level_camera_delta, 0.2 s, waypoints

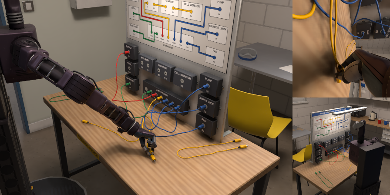R 22 749 964, 26 76 -59, 91 0 41, 0, tips 13 31 104, 14 44 105, 6 38 53, -9 35 47, -18 35 43. Base. Camera 1568, 0 45 89, 100 0 0

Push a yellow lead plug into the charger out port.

R500500500t500513496i502489495m500500503r500500502l500499503 B500500500
